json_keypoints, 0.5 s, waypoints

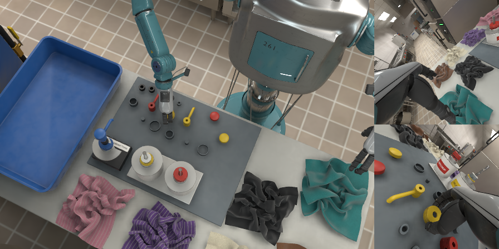R 395 -306 938, 0 0 -100, 92 39 0, 42, tips 15 19 124, 24 76 125, 7 76 125. L 381 318 1243, 0 0 -100, -100 0 0, 96, tips 15 12 123, 21 -106 124, 4 -106 125. Base. Camera 868 -6 2198, -34 -16 -93, -43 90 0
{"right": {"points": [395.2, -305.4, 1058.3, 366.1, -317.7, 938.4, 423.4, -293.6, 938.2], "thumb": [15.3, 18.9, 124.2], "index": [23.6, 75.8, 124.9], "middle": [6.5, 76.3, 125.0]}, "left": {"points": [381.0, 317.7, 1363.1, 323.0, 317.6, 1243.1, 439.0, 317.7, 1243.0], "thumb": [15.2, 12.0, 123.1], "index": [21.2, -105.7, 124.2], "middle": [4.1, -106.2, 125.3]}, "base": [0.0, 0.0, 0.000]}

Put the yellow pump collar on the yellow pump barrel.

{"right": {"points": [461.5, -296.9, 1145.7, 441.7, -310.7, 1025.8, 480.7, -284.0, 1025.6], "thumb": [16.1, 34.3, 121.3], "index": [22.8, 67.9, 123.5], "middle": [6.4, 68.3, 123.2]}, "left": {"points": [380.8, 318.0, 1363.4, 322.7, 317.9, 1243.4, 438.7, 318.0, 1243.4]}}
